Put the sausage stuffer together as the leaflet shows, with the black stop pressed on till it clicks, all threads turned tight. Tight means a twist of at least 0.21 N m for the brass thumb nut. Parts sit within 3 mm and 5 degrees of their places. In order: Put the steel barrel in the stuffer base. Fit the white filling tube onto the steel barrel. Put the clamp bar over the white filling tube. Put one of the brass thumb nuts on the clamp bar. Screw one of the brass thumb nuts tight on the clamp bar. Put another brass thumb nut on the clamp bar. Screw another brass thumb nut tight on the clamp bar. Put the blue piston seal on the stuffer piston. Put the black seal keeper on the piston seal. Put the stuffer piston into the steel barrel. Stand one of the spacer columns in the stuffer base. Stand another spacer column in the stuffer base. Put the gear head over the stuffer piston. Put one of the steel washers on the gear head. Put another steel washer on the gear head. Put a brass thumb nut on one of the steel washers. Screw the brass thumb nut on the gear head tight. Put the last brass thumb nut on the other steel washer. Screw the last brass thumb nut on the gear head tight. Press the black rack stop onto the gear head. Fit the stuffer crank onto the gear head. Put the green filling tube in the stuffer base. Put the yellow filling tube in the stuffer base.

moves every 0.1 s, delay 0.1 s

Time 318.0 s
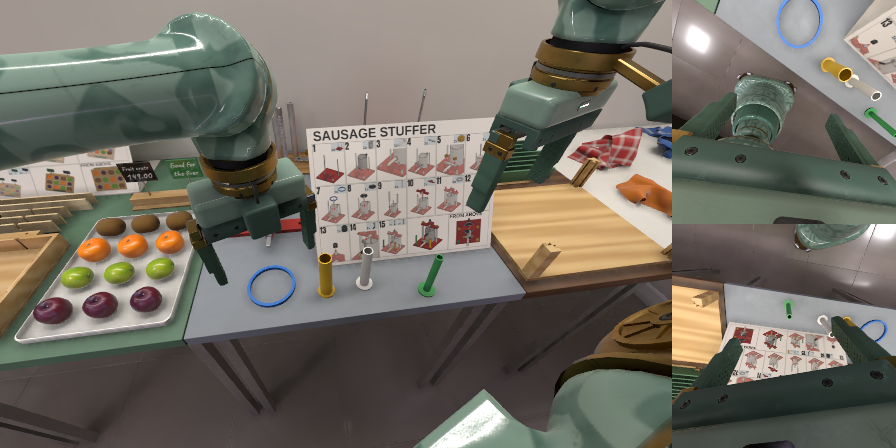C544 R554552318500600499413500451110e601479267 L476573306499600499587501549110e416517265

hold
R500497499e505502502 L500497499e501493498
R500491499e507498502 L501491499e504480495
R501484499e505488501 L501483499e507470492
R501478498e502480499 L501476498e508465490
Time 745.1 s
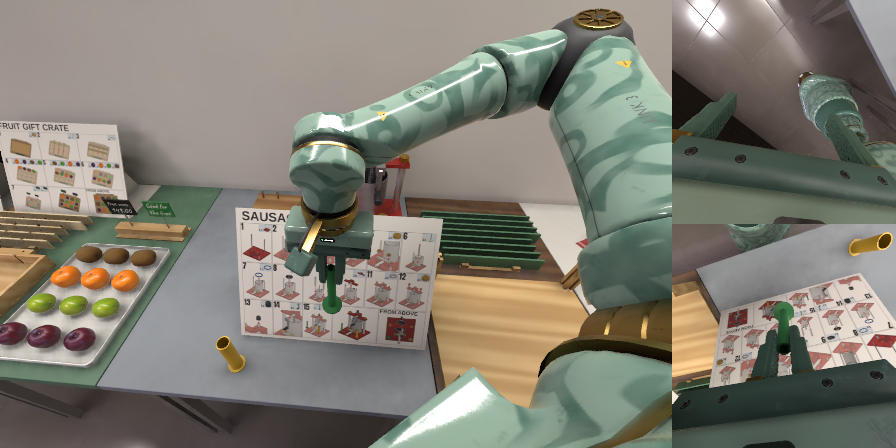C544 R497585316499600500401499513014e566517332 L371574230500600500587500549110e377543161

R502453544500502499500
R503458547500503499500
R505465552500503499500
R506473556500504499500
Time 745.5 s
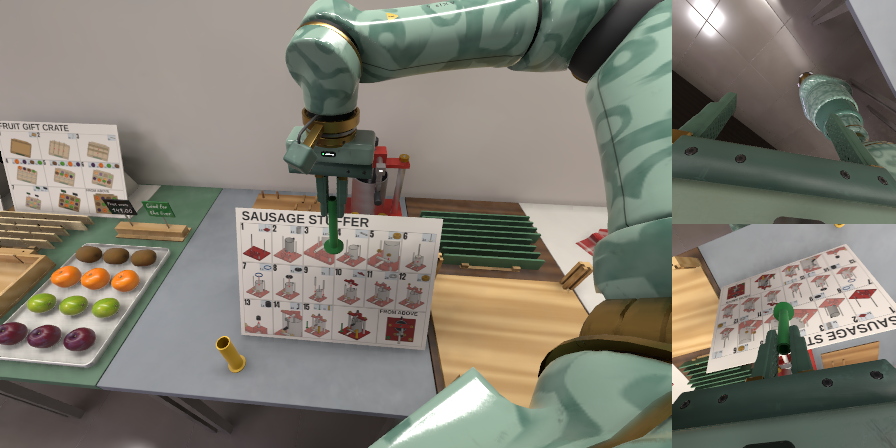C544 R498567335500600499401500516014e570509328 L371574230500600500587500549110e377543161

R506487560501504500500
R507502561501504500500
R507519558501504499500
R506532553501504499500
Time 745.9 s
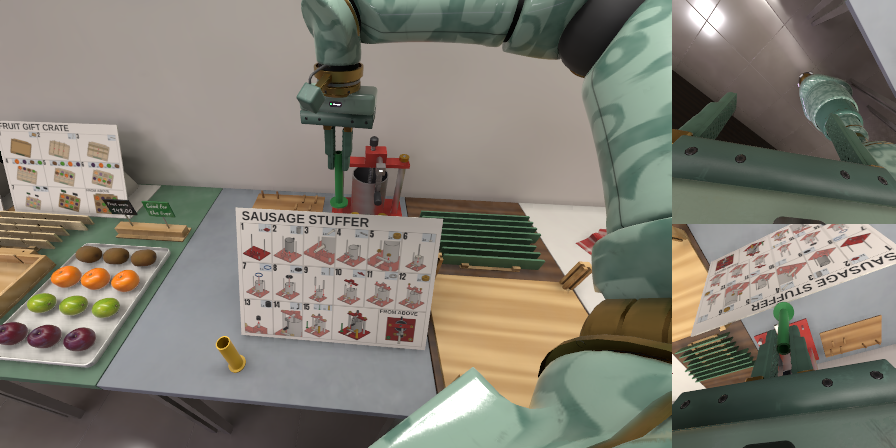C544 R500566360499600498402500522014e565511330 L371574230500600500587500549110e377543161

R504543547501504500500
R503550542501504500500
R502554536502503500500
R501556533501503500500
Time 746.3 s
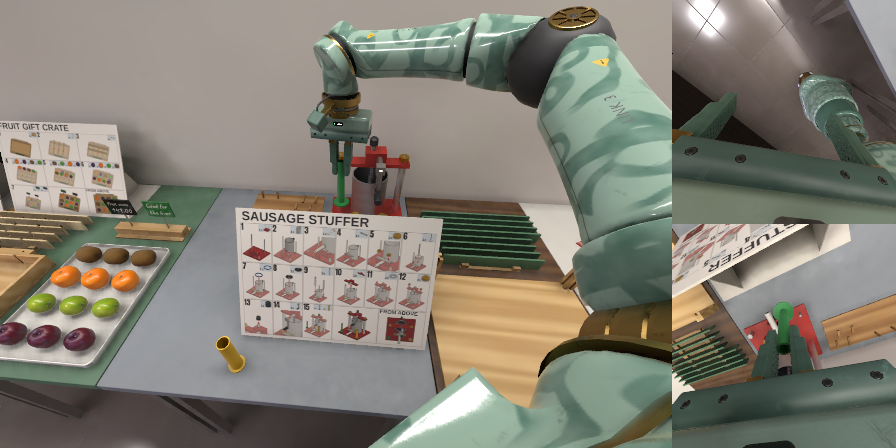C544 R501585378500600499404500527014e558522334 L371574230500600500587500549110e377543161

R500557530501503500500
R499558528
R499553524501502500500
R499547520501502500500
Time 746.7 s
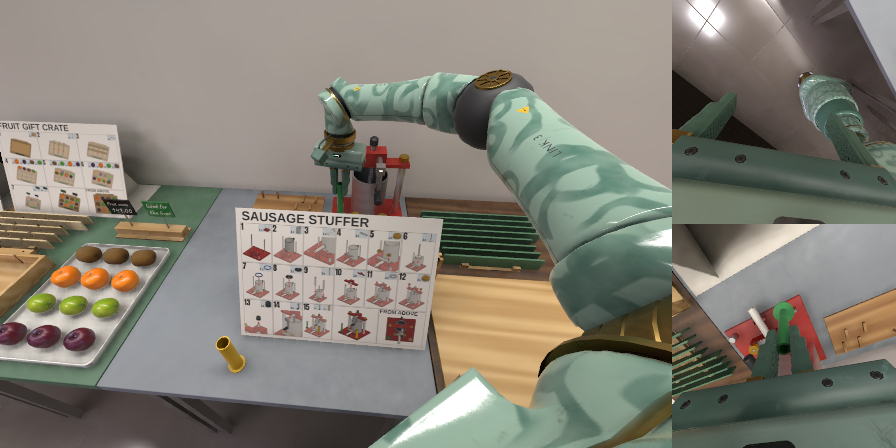C544 R501608390499600498405500531014e546538336 L371574230500600500587500549110e377543161

R500534514
R500523509
R500511504
R500504501
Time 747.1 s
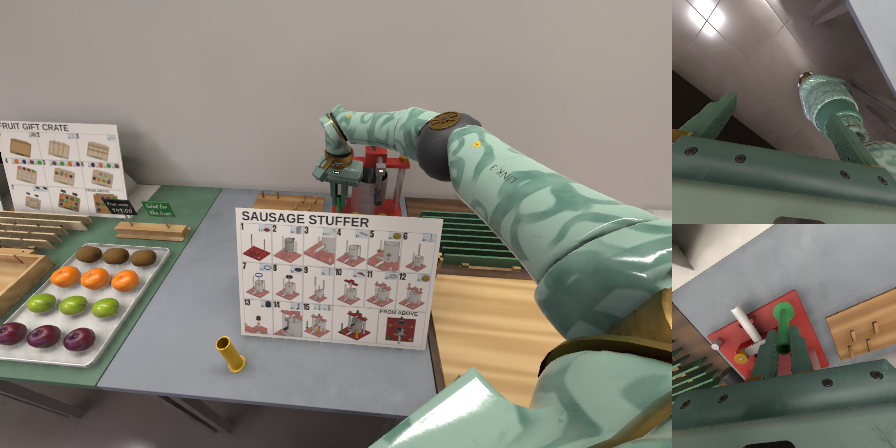C544 R501618394499600499405500532014e538546335 L371574230500600500587500549110e377543161

R500500500500501500500
hold
hold
R499504501501500500500
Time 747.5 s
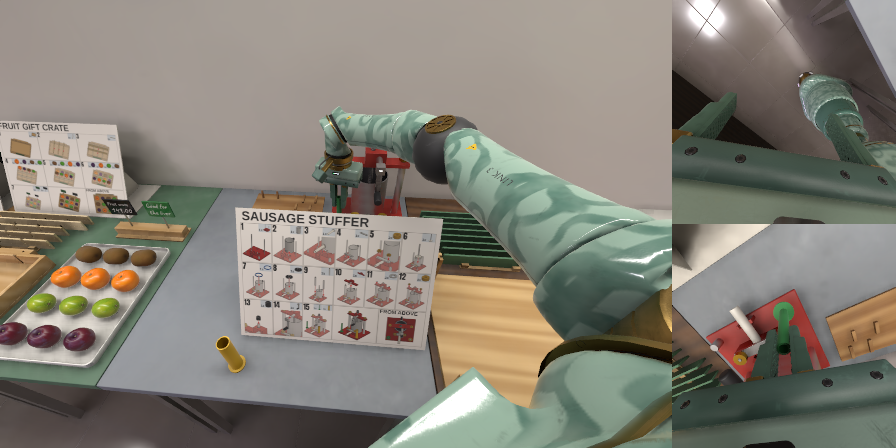C544 R501619395499600499405500532014e538547335 L371574230500600500587500549110e377543161

R498508503
R497510504501500501500
R497510504
R498506502
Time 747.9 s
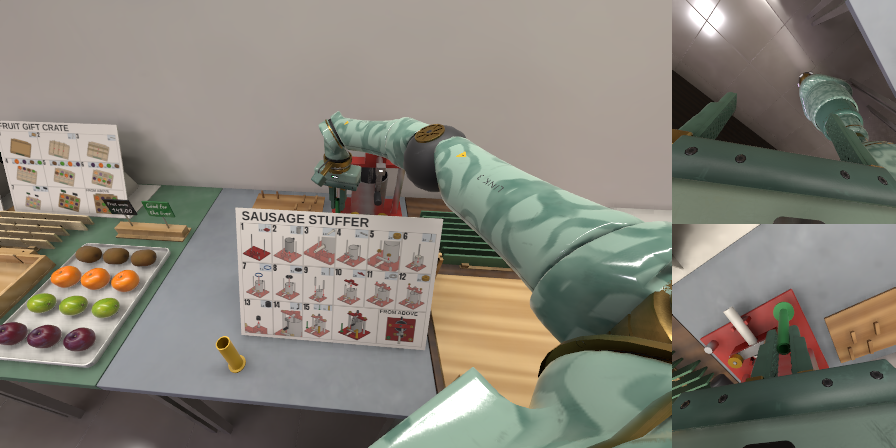C544 R500622396499600501405498532014e533551334 L371574230500600500587500549110e377543161

R499502500
hold
hold
R500500500
R500503500
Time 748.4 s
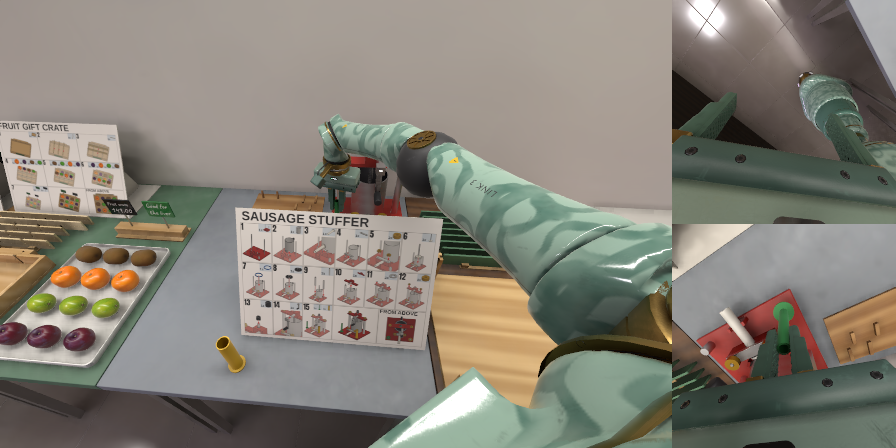C544 R499623396499600501405498532014e532551333 L371574230500600500587500549110e377543161

R500505499
R500505499
R500505500
R500506500
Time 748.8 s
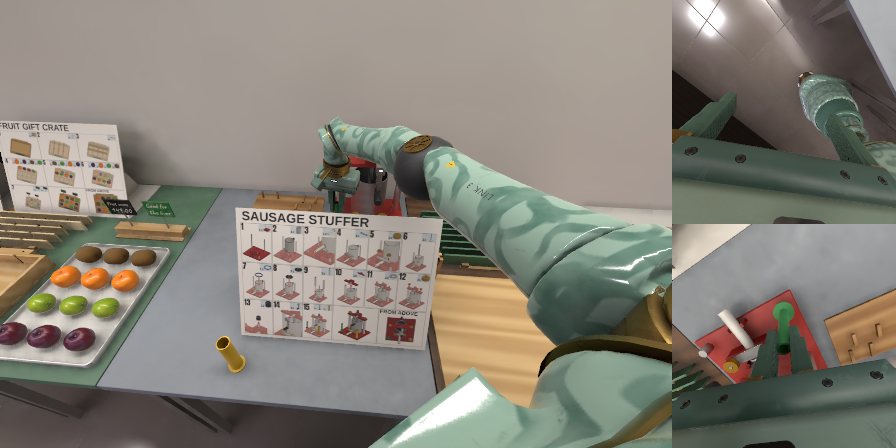C544 R499625396499600501405498532014e530553333 L371574230500600500587500549110e377543161

R500506500
R500505499
R501506499
R501506499
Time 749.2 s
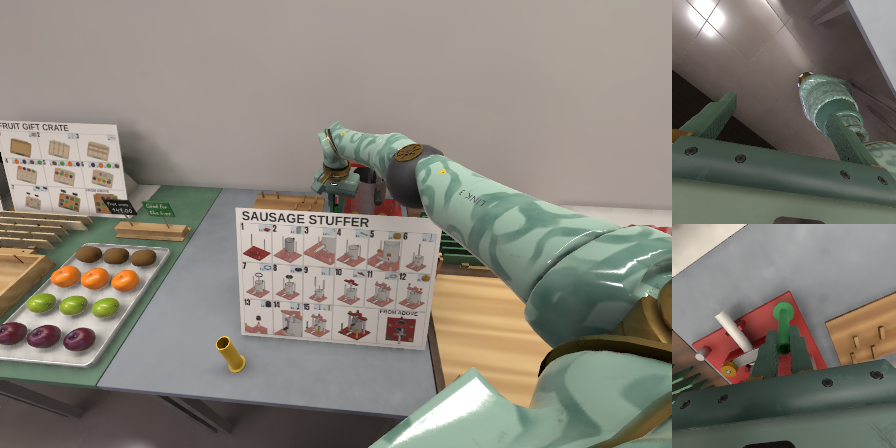C544 R499628396499600501405498532014e528556332 L371574230500600500587500549110e377543161

R500506499
R500505499
R500505498
R500505498e497504497
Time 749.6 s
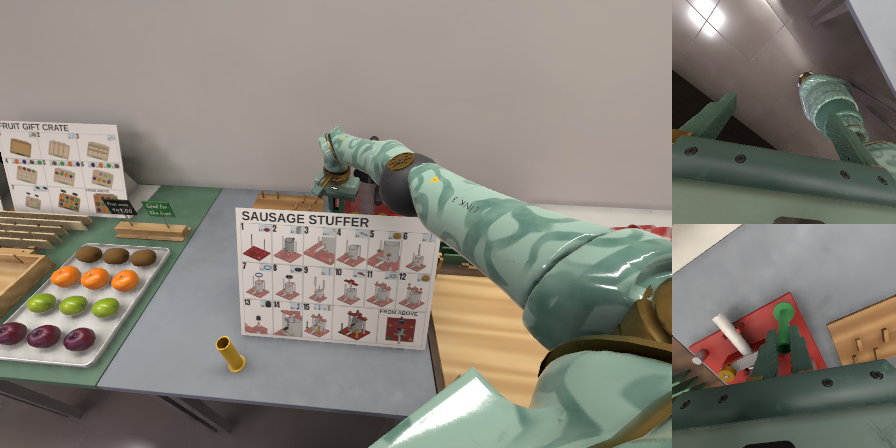C544 R499630396499600501405498532014e526558330 L371574230500600500587500549110e377543161

R500503498e496504497
R500499500500500500500e501500500
Re503498501
hold
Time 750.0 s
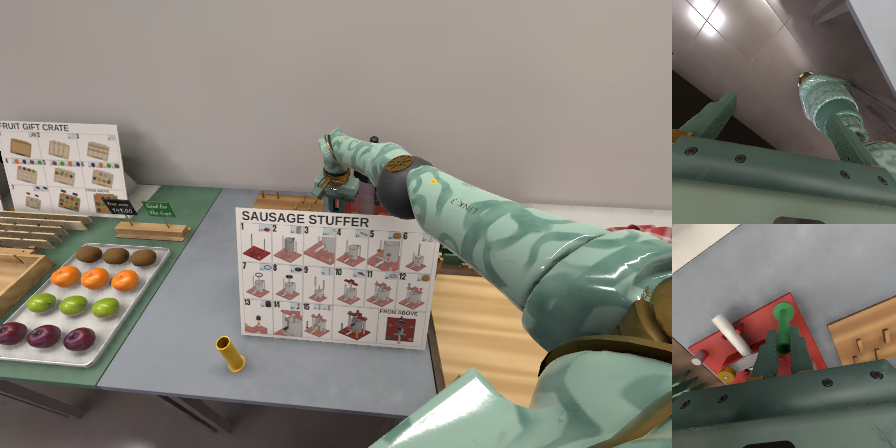C544 R499631396499600501405498532014e526558330 L371574230500600500587500549110e377543161

R501499499
hold
hold
R501500499500500500526
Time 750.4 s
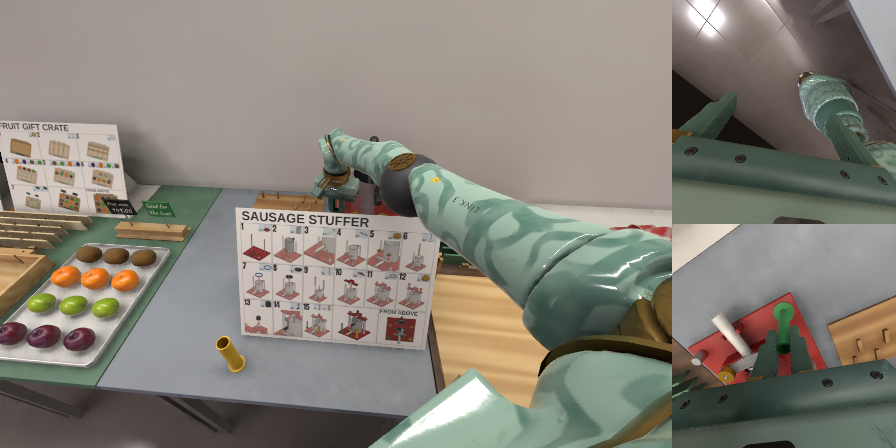C544 R499630396499600502405498532014e527558330 L371574230500600500587500549110e377543161

Re498501500
hold
R499499499
R500497500
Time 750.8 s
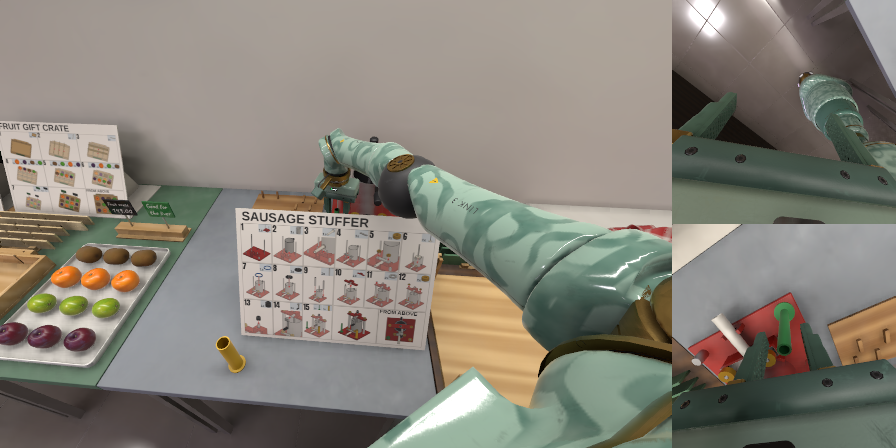C544 R499631396499600501405498532040e526558330 L371574230500600500587500549110e377543161

R501491501e508492506
R501482501e516484510
R499471500e523474512
R496462496500500500510
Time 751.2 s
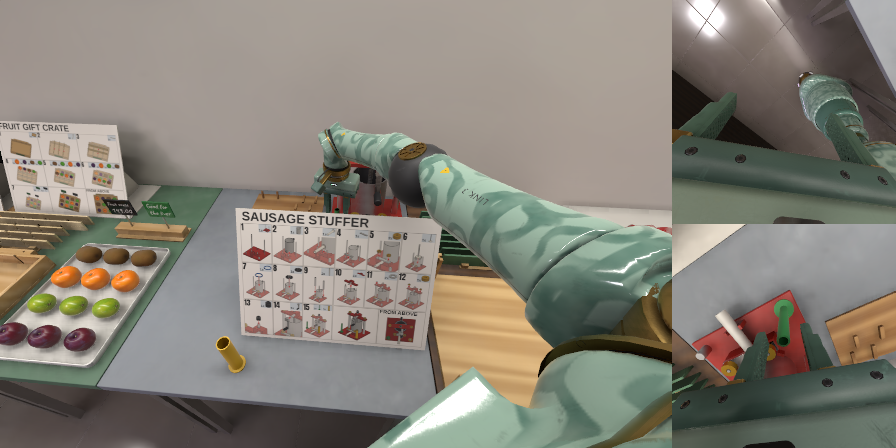C544 R499624397499600502405498532040e532552333 L371574230500600500587500549110e377543161

R488457484
R480454473
R476453466500500501500
R475454463
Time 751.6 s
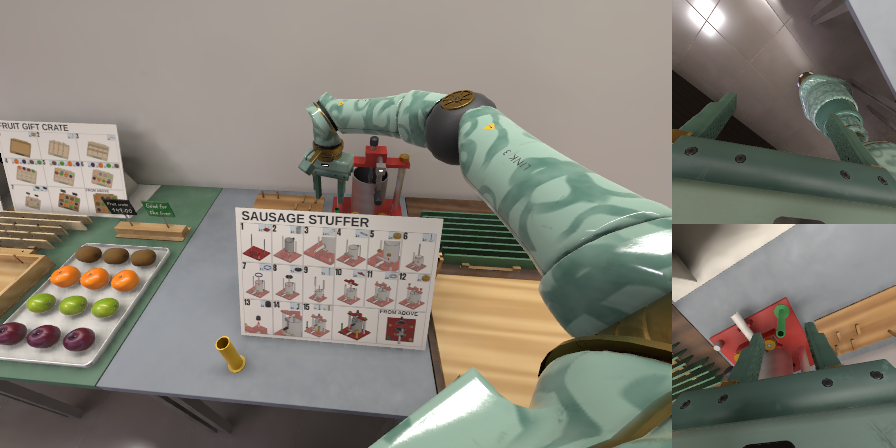C544 R492605387498600502405498532050e543535336 L371574230500600500587500549110e377542161

R474455461
R473456460499501500500
R473459458
R472464454
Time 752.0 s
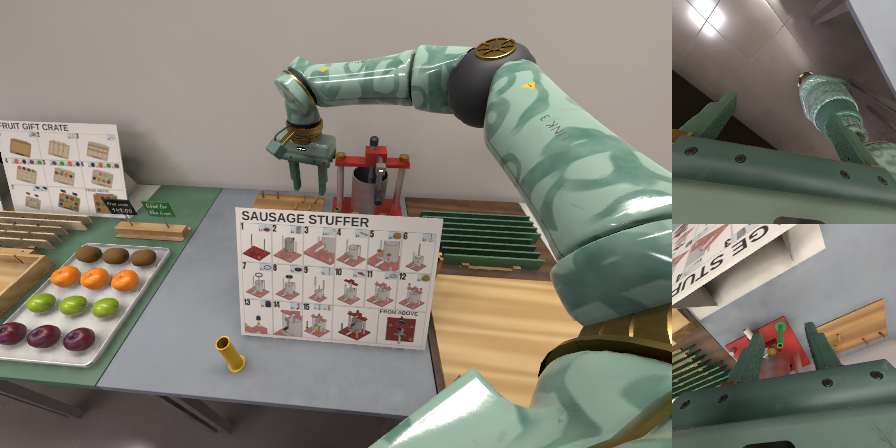C544 R481587370498600502406498533050e544523334 L371574230500600500587500549110e377542161

R470474450
R469485447500500500500
R469499445
R469511445
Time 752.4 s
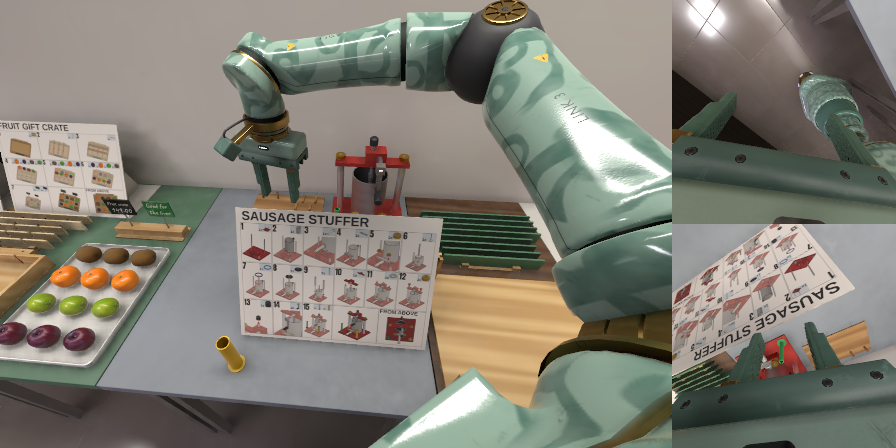C544 R469580348499600502406498533050e539517332 L371574230500600500587500549110e377542161

R470522446499501501500
R473529450
R474534452
R475538454
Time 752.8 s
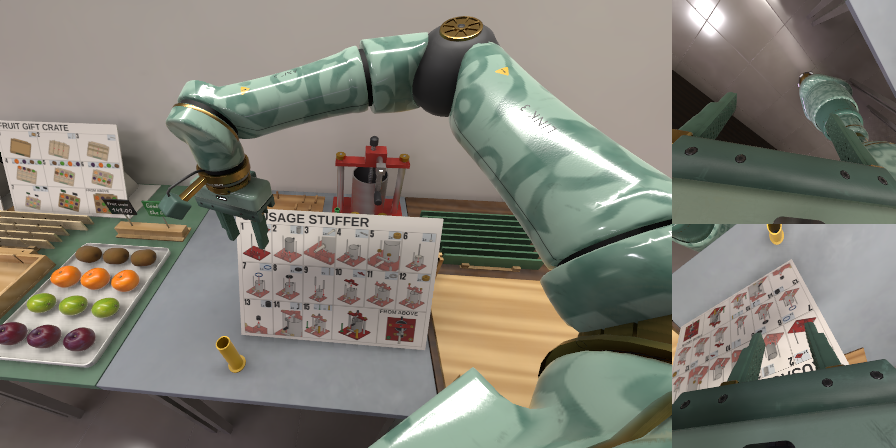C544 R457592327499600501406498534050e528522331 L371574230500600500587500549110e377542161

R476542456
R478544459500500501500
R481542465
R485536472
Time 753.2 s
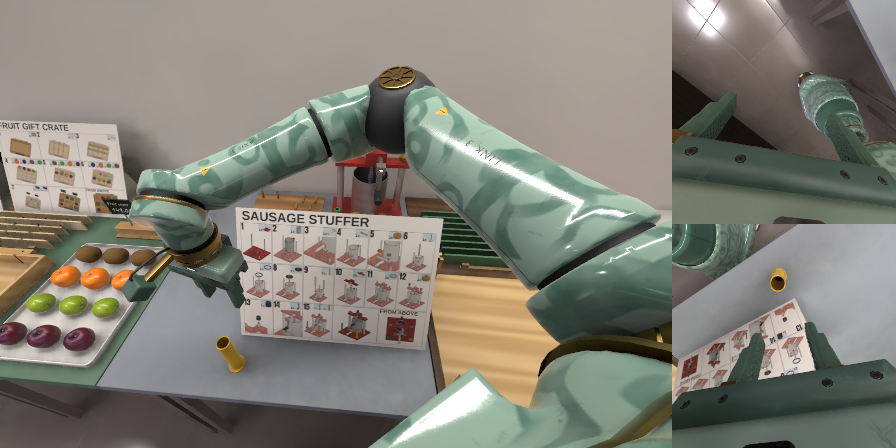C544 R448610310499600501406498535050e514533327 L371574230500600500587500549110e377542161

R490526481
R494516489
hold
R500502498
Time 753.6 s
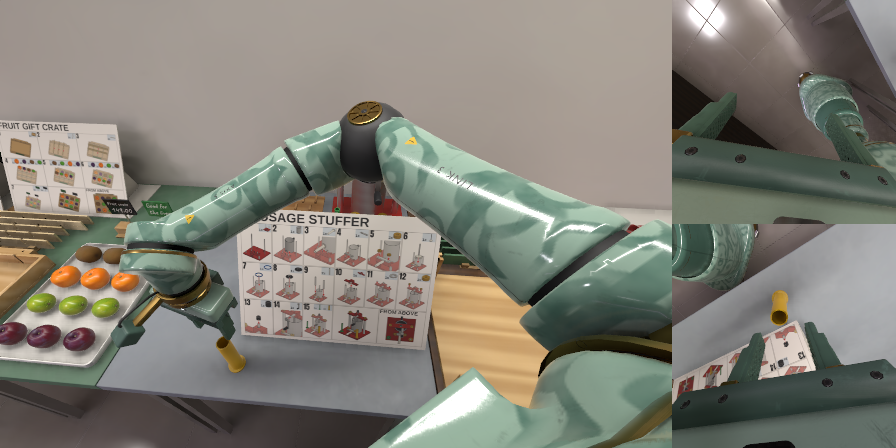C544 R444618305499600501406498534050e510539325 L371574230500600500587500549110e377542161

R500499500500500501500
R500499500
R501501500
R502506499
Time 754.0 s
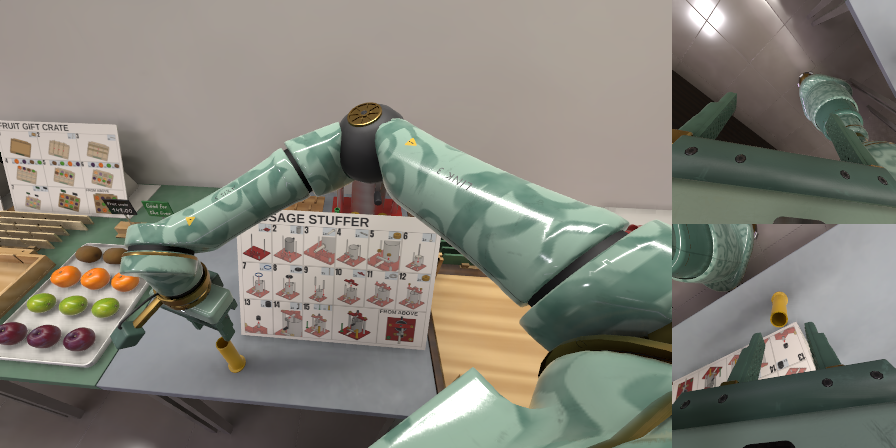C544 R444618304498600501406497534050e510539325 L371574230500600500587500549110e377543161

R502513498499500499500
R502521497
R503527496499500500500
R502526497499500500500
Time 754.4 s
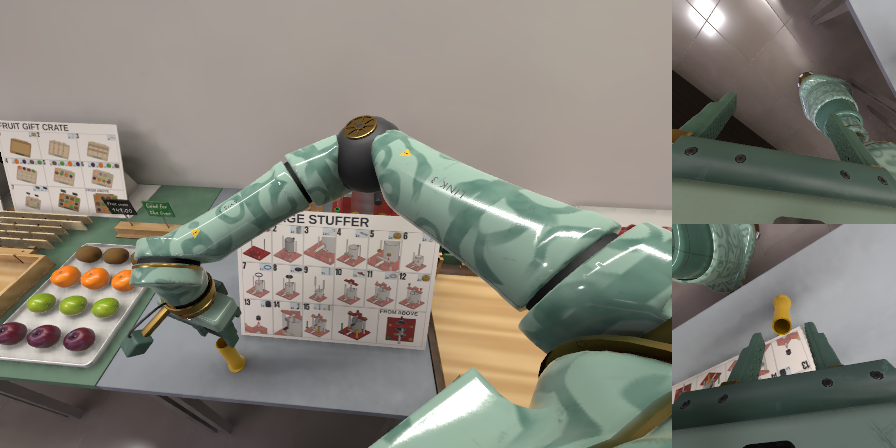C544 R445626304499600500406499535050e509544324 L371574230500600500587500549110e377543161

R501523498
R501518499
R501513499
hold
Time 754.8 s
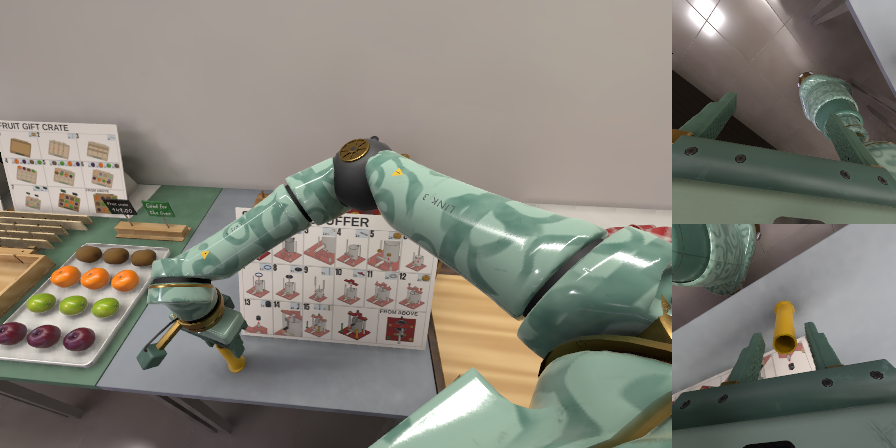C544 R446634303499600499406499535050e508550323 L371574230500600500587500549110e377542161

R500502500
R500500500500500500460
R501500500500500500460
R501499500500500500460
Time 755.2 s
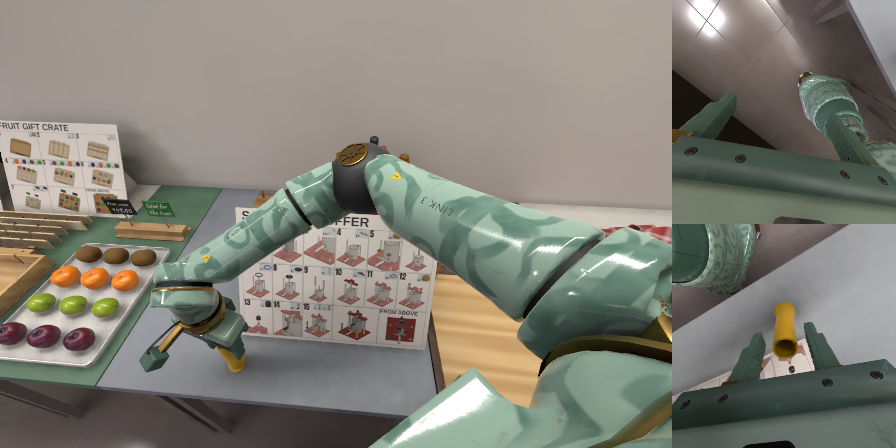C544 R446635303499600499406499535025e508550323 L371574230500600500587500549110e377543161

R500499500500500500490
R500499500500500500490
R500499500500500500490
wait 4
R500494500
R501485500
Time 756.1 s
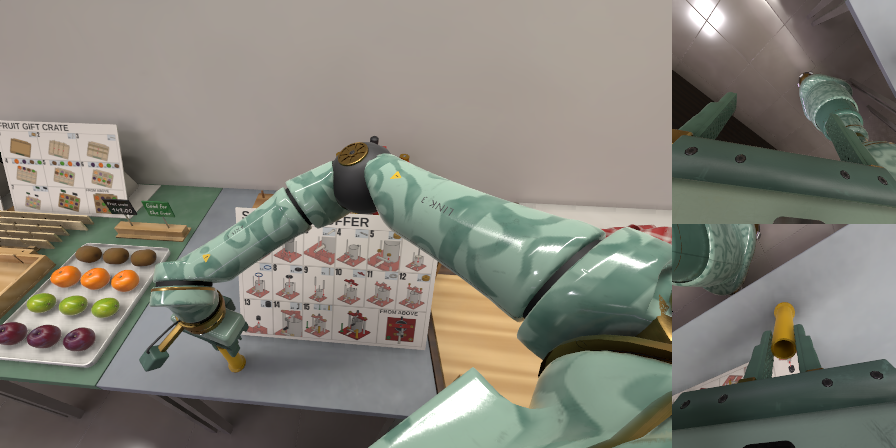C544 R445634303499600499406499535025e508549323 L371574230500600500587500549110e377542161

R504472503
R508461507
R513452513
R518446517
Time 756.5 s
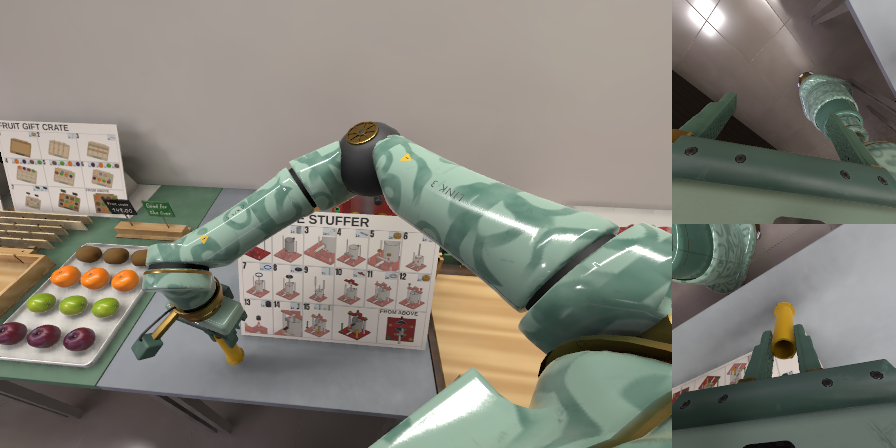C544 R448621305498600499406499534025e514539327 L371574230500600500587500549110e377543161

R521445520
R523445522
R525447524
R528449525
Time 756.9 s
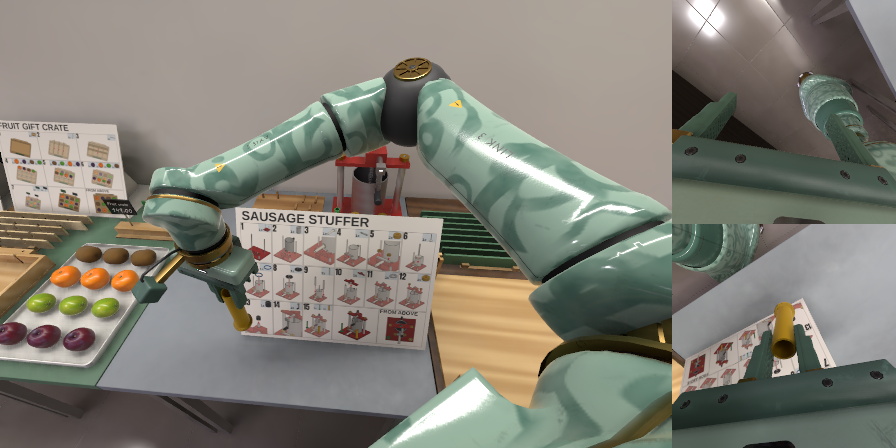C544 R456598314498600499406498534025e527524331 L371574230501600500587500549110e377543161

R530452527
R532453529
R535457531
R538461533
